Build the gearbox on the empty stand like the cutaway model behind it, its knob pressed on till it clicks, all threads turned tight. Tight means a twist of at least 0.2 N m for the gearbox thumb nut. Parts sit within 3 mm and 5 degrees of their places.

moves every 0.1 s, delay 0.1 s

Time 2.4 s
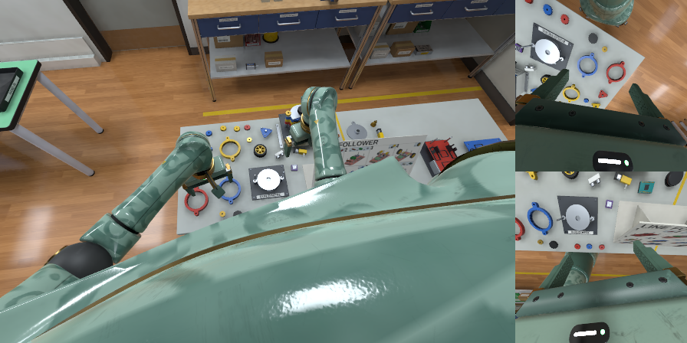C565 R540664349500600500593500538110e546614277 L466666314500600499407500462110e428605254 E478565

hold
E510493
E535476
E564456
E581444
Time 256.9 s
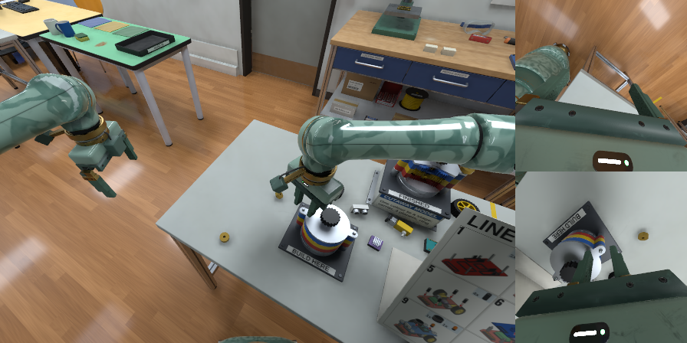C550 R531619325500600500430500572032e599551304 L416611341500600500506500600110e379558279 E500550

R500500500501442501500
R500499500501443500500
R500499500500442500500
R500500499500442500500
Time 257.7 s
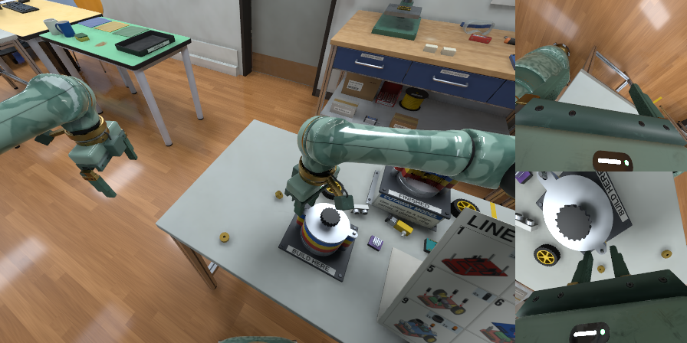C550 R531619325500600500423500437032e599559302 L416611341500600500506500600110e379558279 E500550

hold
hold
R500500499500524500488
R500500499500547500500
R500500500500557500500
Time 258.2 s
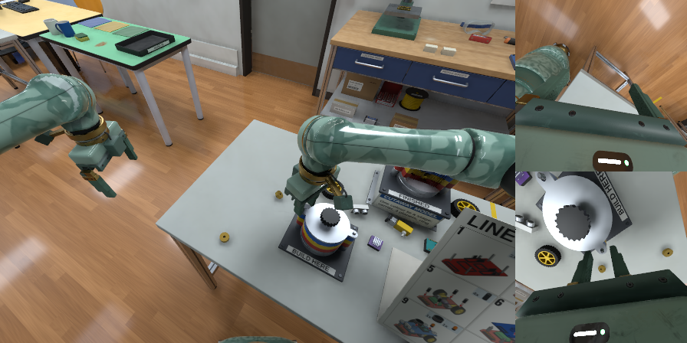C550 R531619325500600500415500447030e599558302 L416611341500600500506500600110e379558279 E500550

R500500500500559500500
R501499500500558499500
R501499499500559499500
R500499499500558500500
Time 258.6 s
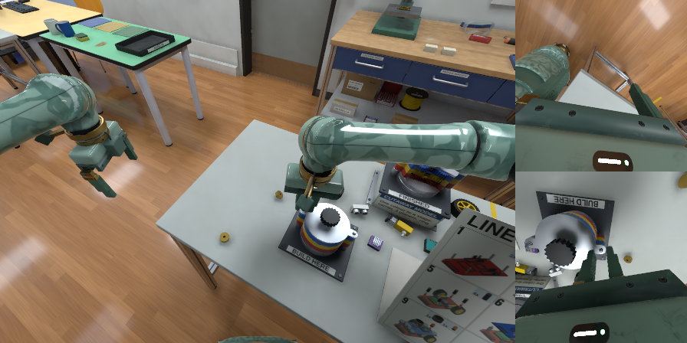C550 R531619325500600500402500519020e599554303 L416611341500600500506500600110e379558279 E500550

R500500499500558500500
R500500499499559500500
R500499500500558500500
R500499500500558499500
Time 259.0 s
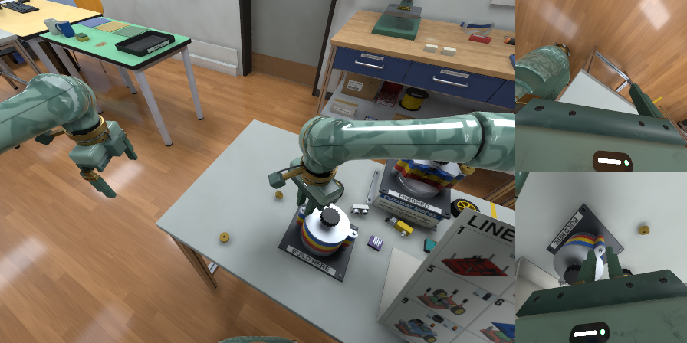C550 R531619325500600500459500591020e599550304 L416611341500600500506500600110e379558279 E500550

R500499499499558499500
R500500499499559500500
R500500500500558500500
R500499500500558500500
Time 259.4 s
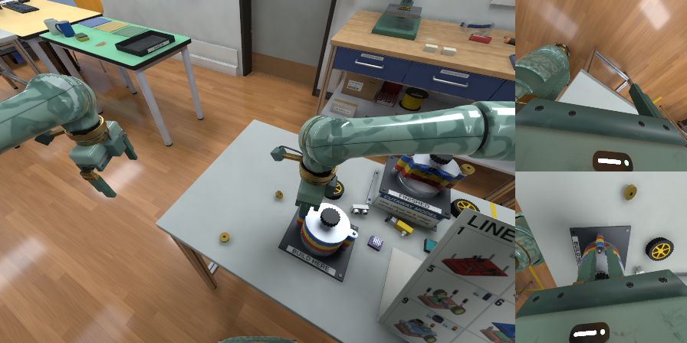C550 R531619325500600500542500591020e598545305 L416611341500600500506500600110e380558279 E500550

R500499499500558500500
R500499499499559499500
R500500499499559499500
R500500500500558500500
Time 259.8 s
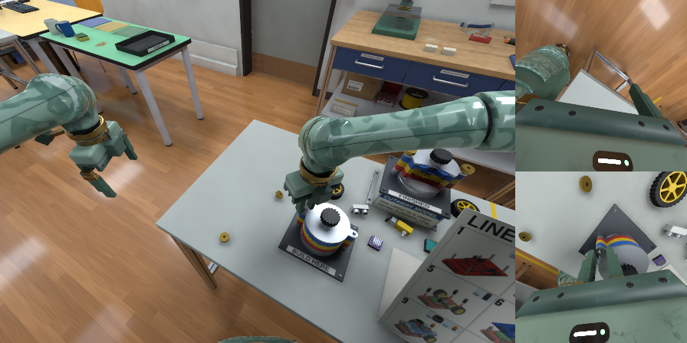C550 R531619325500600500596500528020e596540306 L416611341500600500506500600110e379558279 E500550

R500500499500558500500
R501499499500559500500
R500499500500554500500e496492501
R500499500500534500500
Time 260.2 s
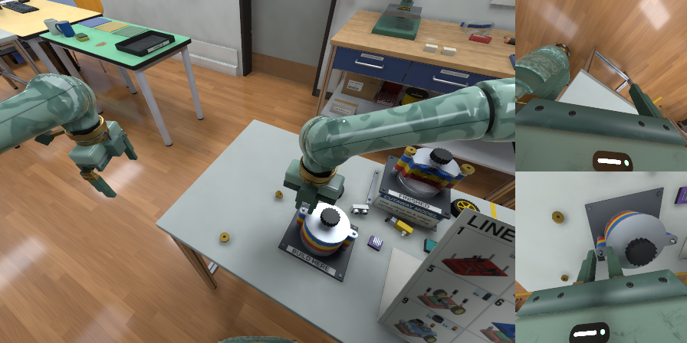C550 R531619325500600500583500445020e595535306 L416611341500600500506500600110e379558279 E500550

R500500499500510500512
R500500499500480500500
R500500499500458500500
R500500500500448500500
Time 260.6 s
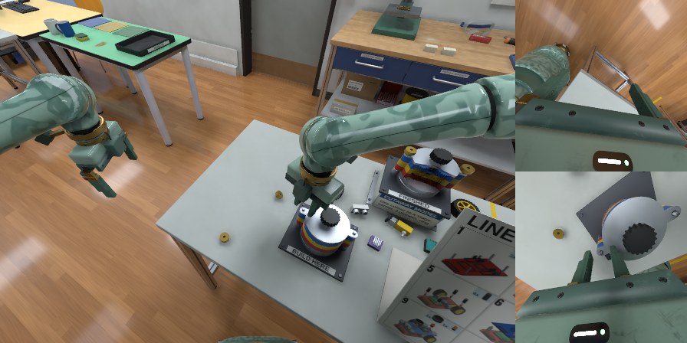C550 R531619325500600500572500431032e595535306 L416611341500600500506500600110e379558279 E500550

R500499500500447500500
R500499500500446501500
R500499499500446501500
R500500499501447500500
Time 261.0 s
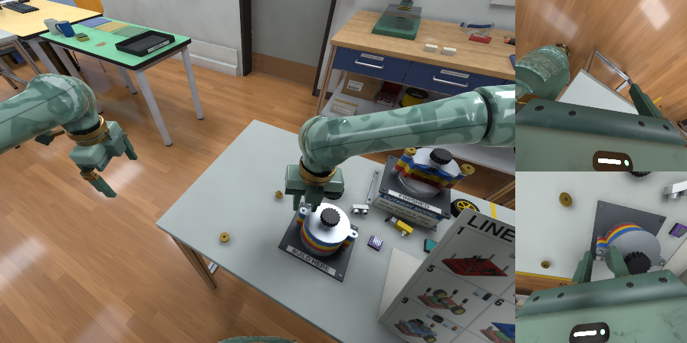C550 R531619325500600500600500501032e596539306 L416611341500600500506500600110e380558279 E500550

R500500500501451500500
R500500500500469500500
R501500500500490500468
R500499499500510500500
